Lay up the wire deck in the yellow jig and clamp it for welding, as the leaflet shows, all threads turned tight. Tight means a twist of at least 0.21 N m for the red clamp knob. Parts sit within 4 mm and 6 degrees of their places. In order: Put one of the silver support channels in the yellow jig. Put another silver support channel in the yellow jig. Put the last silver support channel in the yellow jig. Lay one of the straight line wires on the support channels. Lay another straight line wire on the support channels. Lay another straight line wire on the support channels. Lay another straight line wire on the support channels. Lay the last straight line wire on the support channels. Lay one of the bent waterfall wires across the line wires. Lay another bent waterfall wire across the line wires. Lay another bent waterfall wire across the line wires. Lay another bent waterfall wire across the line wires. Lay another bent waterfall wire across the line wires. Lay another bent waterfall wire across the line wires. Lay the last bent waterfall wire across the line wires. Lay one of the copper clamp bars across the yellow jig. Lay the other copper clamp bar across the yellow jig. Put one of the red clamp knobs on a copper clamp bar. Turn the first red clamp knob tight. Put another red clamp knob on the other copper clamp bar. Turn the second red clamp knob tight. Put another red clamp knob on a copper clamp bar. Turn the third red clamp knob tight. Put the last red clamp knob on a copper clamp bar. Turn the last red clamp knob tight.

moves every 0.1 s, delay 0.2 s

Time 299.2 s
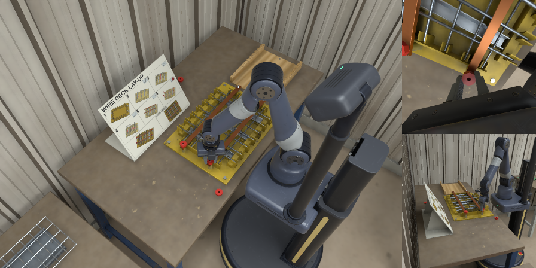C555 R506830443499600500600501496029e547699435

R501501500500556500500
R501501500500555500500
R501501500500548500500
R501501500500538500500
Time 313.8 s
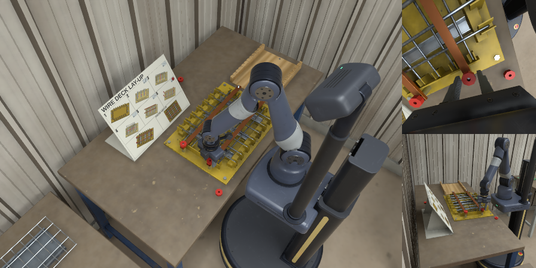C555 R506831443499600500575501433039e546699435

R501499500500442500500
R501500501500443500500
R501500501500443500500
R501500500500442500500
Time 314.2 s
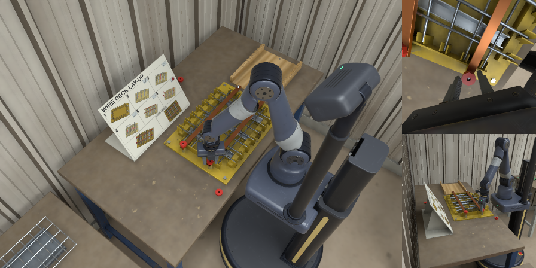C555 R506831443499600501599501516039e546699435

R501499500500442500500
R501499500500443500500
R500500501500443500500
R500500501500442500500
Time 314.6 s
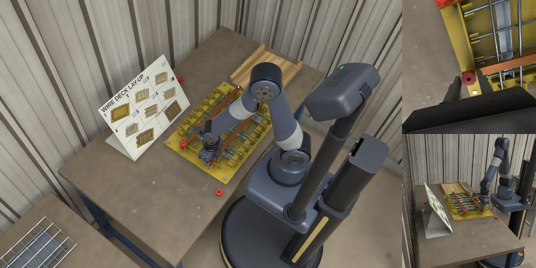C555 R506831443499600500551500586039e546699435

R501499500500442500500
R501499500500442500500
R501500500500442500500
R501500500500443500500
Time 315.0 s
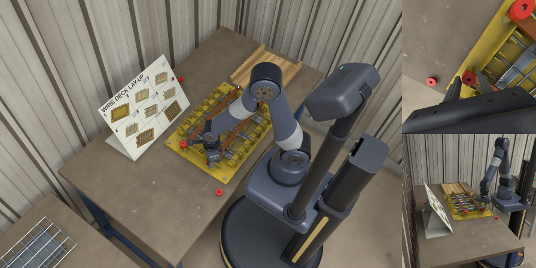C555 R506831443499600500467500594039e546699435

R501500500500442500500
R501499501501446500500
R500499501501455500461
R500500500500473500500
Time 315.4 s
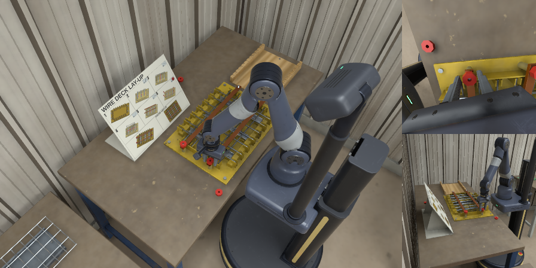C555 R506831443499600500406499534039e546699435

R501500500
hold
hold
hold
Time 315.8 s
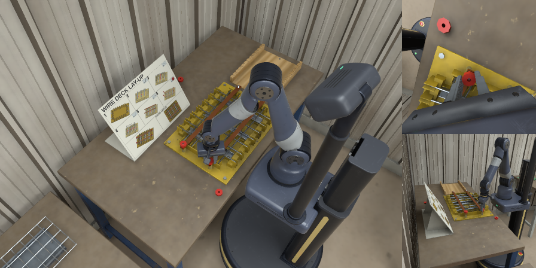C555 R506831443499600500400499491029e546699435

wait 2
R501499501500524500500
R501499501500549500500
R501499501500557500500
R501499501500557500500
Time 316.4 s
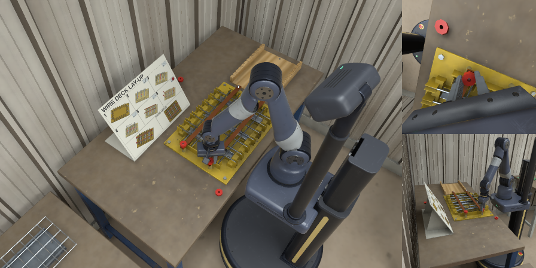C555 R506831443499600500400499506029e546699435

R501499500500557500500
R502499500500558500500
R502499500500558500500
R502499500500558500500
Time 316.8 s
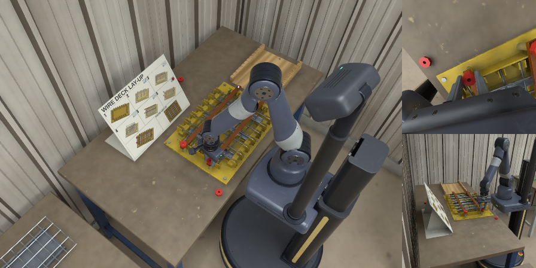C555 R505831443499600500440499580029e546699435

R502499500500557500500
R502499500500558500500
R502499500500558500500
R502499500500558500500
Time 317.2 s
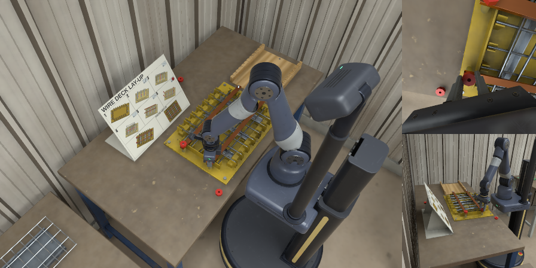C555 R505831443499600500524500597029e546699435

R502499500500557500500
R502499500500557500500
R501499499500558500500
R501499499500558500500
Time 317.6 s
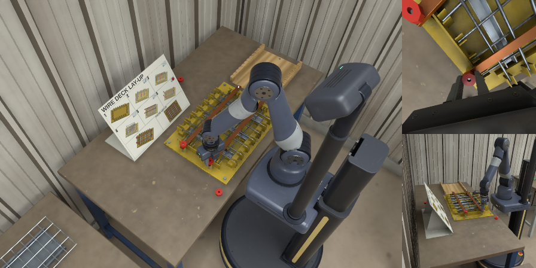C555 R506831443499600500590501544029e546699435

R501499499500557500500
R501499499500559500500
R501499499500557500500
R501499500500556500500
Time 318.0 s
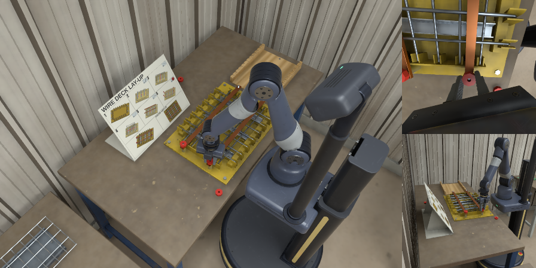C555 R506831443499600500591501459029e546699435

R501499500500549500500
R501499500500538500500
R501499500500526500500
R501499500500515500510
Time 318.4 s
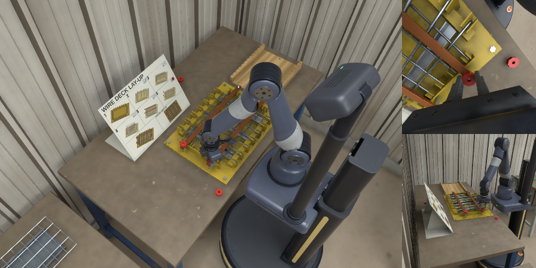C555 R506831443499600500532500405029e546699435

R500499500500507500500
hold
R501500500
R501500500500500500500
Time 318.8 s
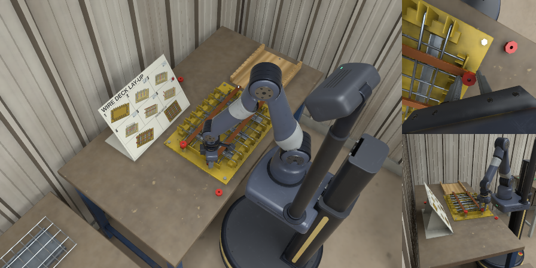C555 R506831443499600500505500400039e546699435

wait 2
R501500501500476500500
R501500501500451500500
R501500500500443500500
R501500500500443500500
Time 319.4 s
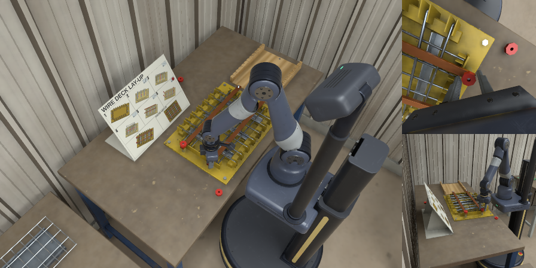C555 R506831443499600500520500402039e546699435

R501499500500442500500
R501499500500442500500
R501500500500443500500
R501500501500443500500
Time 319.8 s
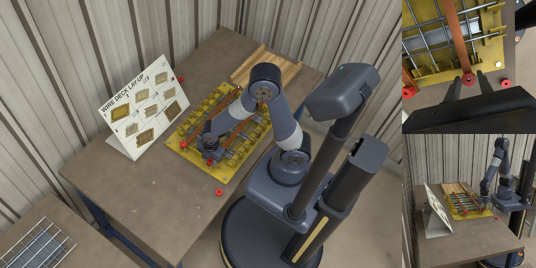C555 R506831443499600500588501453039e546699435

R501499501500442500500
R501499501500442500500
R501500500500443500500
R501500500500442500500
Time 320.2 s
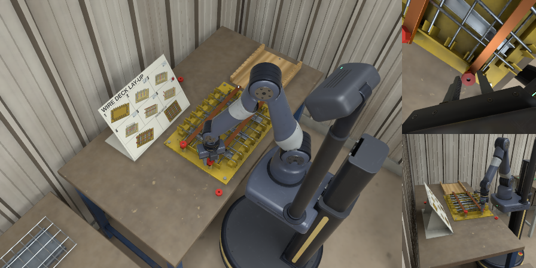C555 R506831443499600501593501537039e546699435

R500499500500443500500
R500499501500442500500
R501500501500442500500
R501500500500442500500
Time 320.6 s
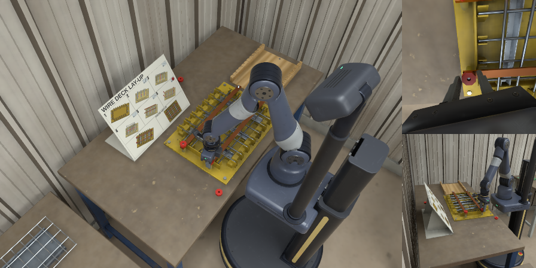C555 R506831443499600500531500595039e546699435

R501500500500442500500
R501499500500442500500
R501499500500442500500
R500500500500442500500
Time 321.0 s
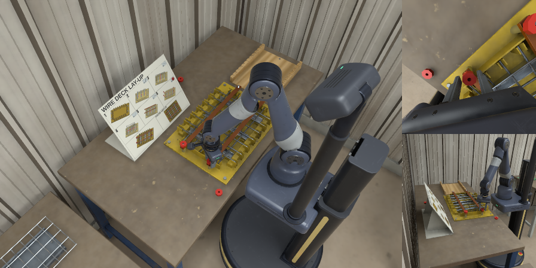C555 R506831443499600500447499585039e546699435

R500500501501448500500
R501499501501454500461
R501499500500473500500
R501500500500490500500
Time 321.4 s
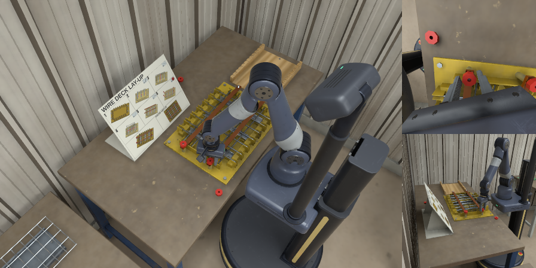C555 R506831443499600500401499516039e546699435

hold
hold
hold
R501500500500519500500
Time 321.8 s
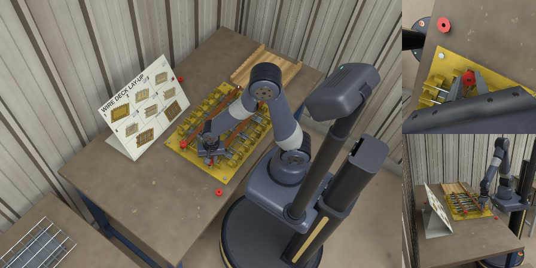C555 R506831443499600500400499491029e546699435

R501500500500538500500
R502500500500548500500
R502500500500552500500
R502500500500554500500
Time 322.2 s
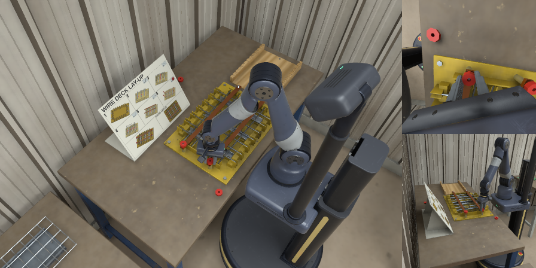C555 R506831443499600500404499528029e546699435

R502500500500556500500
R502500500500554500500
R502500500500555500500
R502500500500555500500
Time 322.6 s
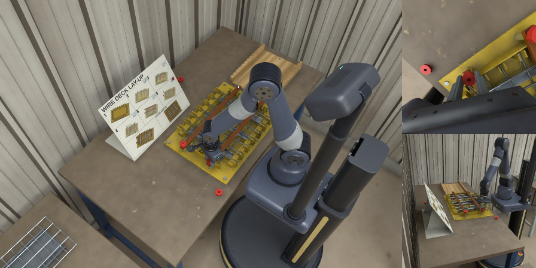C555 R506831443499600500456499590029e546699435

R502500500500555500500
R502500500500555500500
R502500500500555501500
R502500500500556501500
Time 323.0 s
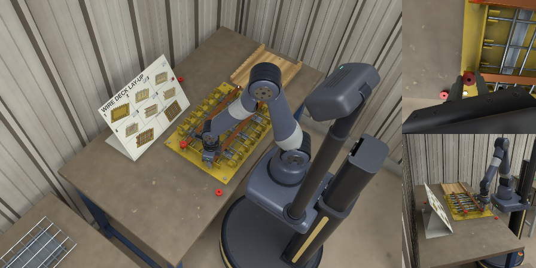C555 R506831443499600500536500593029e546699435

R502500500500556500500
R502500500500555500500
R502500499500554501500
R502500499500554501500
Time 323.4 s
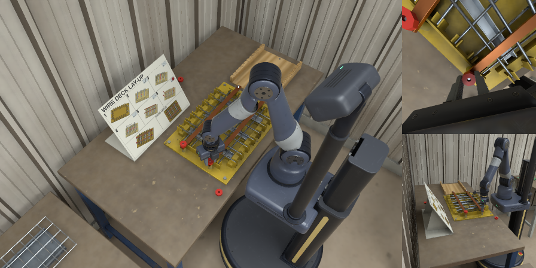C555 R506831443499600500594501535029e546699435

R502500499500554500500
R501500499500549500500
R501500500500541501500
R501500500500533501500
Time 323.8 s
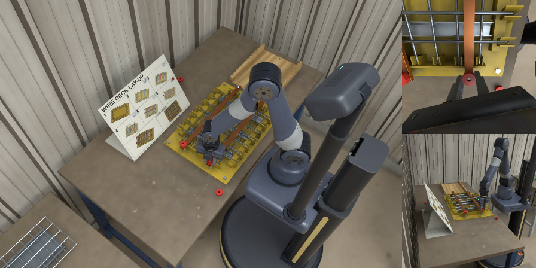C555 R506831443499600500590501456029e546699435

R501500500500527500500
R501500500500520500500
R501500500500514500500
hold
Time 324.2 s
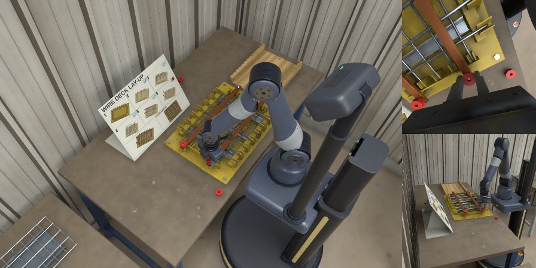C555 R506831443499600500561500421029e546699435

R501500500500503500500
hold
hold
R501500500500501500510
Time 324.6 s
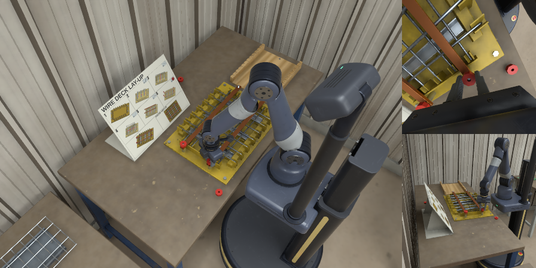C555 R506831443499600500555500416029e546699435

R501500500500501500509
hold
hold
R501496500
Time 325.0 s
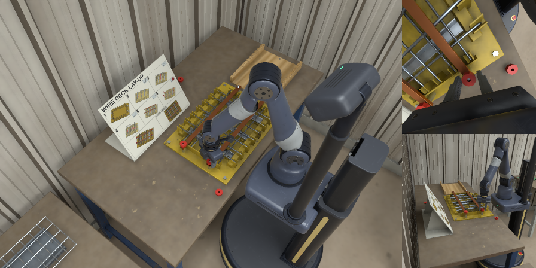C555 R506831443499600500554500416038e546699435

R501491500
R501485500500498501508
R501480499500494501500
R503478494500486500500
R505476486500474500500
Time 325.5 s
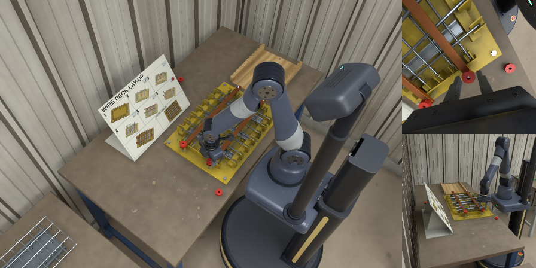C555 R506828443499600500555501416039e549697434

R508479477500462500500
R511486469500453500500
R512494465500448499500
R512499465500447499500
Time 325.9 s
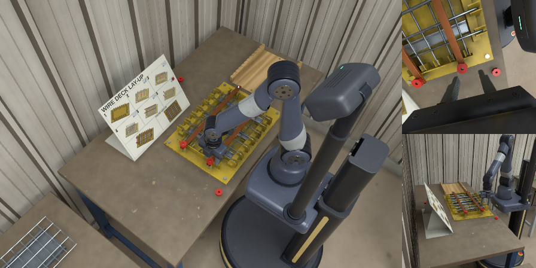C555 R508818437499600500582501442046e560693430

R511507467500448500500
R511515468499447500500
R509523474499452500500
R506528483499461500500
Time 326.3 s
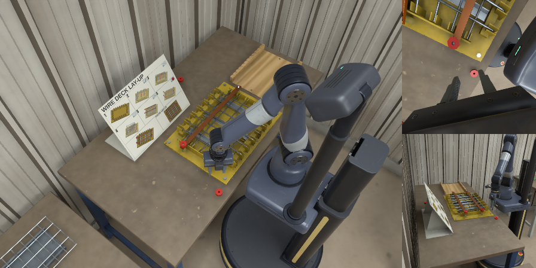C555 R512818421499600501598501518046e563692425

R504527492500474500500
R502522497500486500500
R501514499499494500500
R500506501499498500500
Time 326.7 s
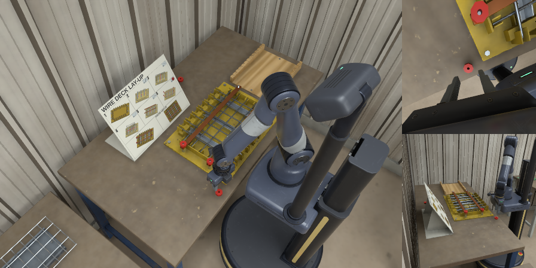C555 R515829413499600500572501570046e553696420

hold
R501499500500500500500
R501499500
hold
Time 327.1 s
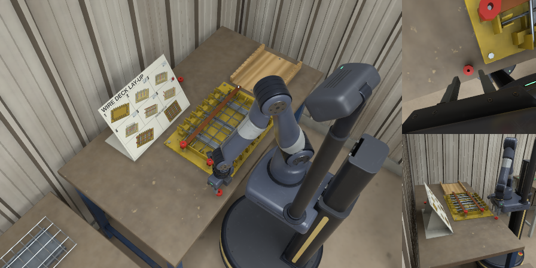C555 R515833412499600500567501574046e549698420

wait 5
R500500501
hold
hold
hold
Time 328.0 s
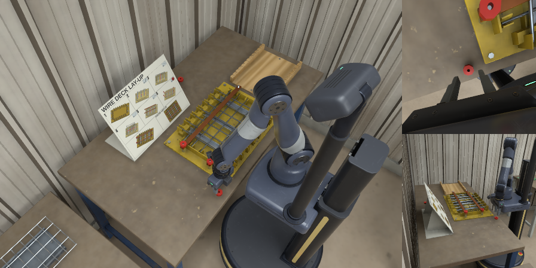C555 R515833412499600500567501574046e549698419

R501503501
R501508501
R500515501
R499519500
R499519500
